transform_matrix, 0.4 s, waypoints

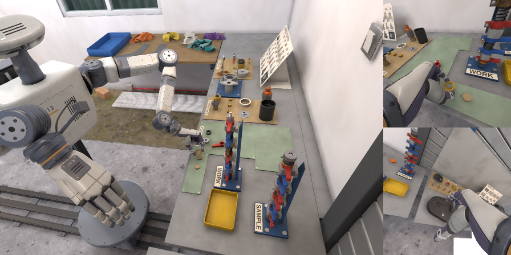R 589 -211 404, 0 0 -100, 100 0 0, 96, tips 15 -12 123, 21 106 124, 4 106 125, -13 107 122, -28 104 102. L 539 264 51, 43 -25 -87, -57 -82 -5, 15, tips 15 -25 125, 16 -65 125, 7 -45 63, -10 -42 56, -22 -42 51. Camera 906 -331 833, -41 62 -67, 87 48 -9
right matrix: 0.000 1.000 0.000 0.589 1.000 0.000 0.000 -0.211 0.000 0.000 -1.000 0.404; gripper: 0.096; thumb: 0.015 -0.012 0.123; index: 0.021 0.106 0.124; middle: 0.004 0.106 0.125; ring: -0.013 0.107 0.122; little: -0.028 0.104 0.102
left matrix: 0.696 -0.573 0.433 0.539 -0.516 -0.819 -0.252 0.264 0.499 -0.048 -0.866 0.051; gripper: 0.015; thumb: 0.015 -0.025 0.125; index: 0.016 -0.065 0.125; middle: 0.007 -0.045 0.063; ring: -0.010 -0.042 0.056; little: -0.022 -0.042 0.051

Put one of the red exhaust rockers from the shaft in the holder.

left matrix: 0.696 -0.573 0.433 0.539 -0.516 -0.818 -0.253 0.264 0.500 -0.047 -0.865 0.016; gripper: 0.000; thumb: 0.016 -0.038 0.122; index: 0.017 -0.054 0.122; ring: -0.011 -0.042 0.057; little: -0.021 -0.042 0.051
